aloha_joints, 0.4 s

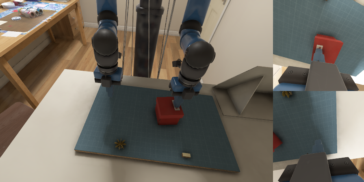R joints -14 10 97 0 -106 14, 480 -114 111, 1 0 -100, 1 -100 0, 0. L joints -7 10 96 0 -107 18, 492 160 114, 0 0 -100, 19 -98 0, 0. Torso joints 767. Base. Camera 849 11 537, -68 -3 -73, -12 99 6
[-0.131, 0.182, 1.681, 0.004, -1.867, 0.320, 0.00, -0.250, 0.167, 1.688, -0.004, -1.850, 0.237, 0.00, 0.767, 0.000, 0.000, 0.000]

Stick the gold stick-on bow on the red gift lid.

[-0.006, 0.245, 1.660, 0.005, -1.908, 0.133, 0.00, -0.274, 0.357, 1.442, -0.008, -1.798, 0.260, 0.43, 0.767, 0.000, 0.000, 0.000]
